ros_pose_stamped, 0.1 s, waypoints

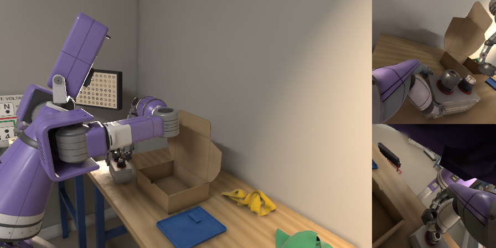R 346 29 149, -1 -1 -100, -95 -31 1, 30, tips 15 24 124, 24 69 125, 6 69 125, -10 43 56. L 364 168 46, -18 -82 -54, -98 21 0, 70, tips 15 -5 124, 23 -90 126, 6 -90 125, -10 -43 55. Base. Camera -155 -968 626, 61 74 -29, 78 -62 6
right_pose: {position: {x: 0.3456, y: 0.0293, z: 0.1485}, orientation: {x: 0.809, y: -0.588, z: -0.002, w: 0.005}}
right_gripper: {position: 0.0299}
right_thumb: {thumb_x: 0.0146, thumb_y: 0.0244, thumb_z: 0.1243}
right_index: {index_x: 0.0238, index_y: 0.0694, index_z: 0.1251}
right_middle: {middle_x: 0.0063, middle_y: 0.0693, middle_z: 0.1253}
right_ring: {ring_x: -0.0100, ring_y: 0.0430, ring_z: 0.0559}
left_pose: {position: {x: 0.3644, y: 0.1678, z: 0.0457}, orientation: {x: 0.551, y: -0.684, z: 0.301, w: 0.371}}
left_gripper: {position: 0.0701}
left_thumb: {thumb_x: 0.0150, thumb_y: -0.0045, thumb_z: 0.1243}
left_index: {index_x: 0.0234, index_y: -0.0896, index_z: 0.1255}
left_middle: {middle_x: 0.0063, middle_y: -0.0895, middle_z: 0.1252}
left_ring: {ring_x: -0.0099, ring_y: -0.0433, ring_z: 0.0555}
base: {forward: 0.0000, left: 0.0000, turn_left: 0.000}

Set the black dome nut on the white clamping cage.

right_pose: {position: {x: 0.3450, y: 0.0692, z: 0.1478}, orientation: {x: 0.843, y: -0.537, z: 0.000, w: 0.000}}
right_gripper: {position: 0.0151}
right_thumb: {thumb_x: 0.0168, thumb_y: 0.0447, thumb_z: 0.1187}
right_index: {index_x: 0.0226, index_y: 0.0609, index_z: 0.1230}
right_middle: {middle_x: 0.0055, middle_y: 0.0590, middle_z: 0.1214}
right_ring: {ring_x: -0.0100, ring_y: 0.0422, ring_z: 0.0556}
left_pose: {position: {x: 0.3652, y: 0.1682, z: 0.0464}, orientation: {x: 0.552, y: -0.682, z: 0.303, w: 0.371}}
left_gripper: {position: 0.0556}
left_thumb: {thumb_x: 0.0173, thumb_y: -0.0363, thumb_z: 0.1204}
left_index: {index_x: 0.0228, index_y: -0.0744, index_z: 0.1255}
left_middle: {middle_x: 0.0057, middle_y: -0.0733, middle_z: 0.1231}
left_ring: {ring_x: -0.0099, ring_y: -0.0433, ring_z: 0.0554}
base: {forward: -0.0006, left: -0.0005, turn_left: 0.000}
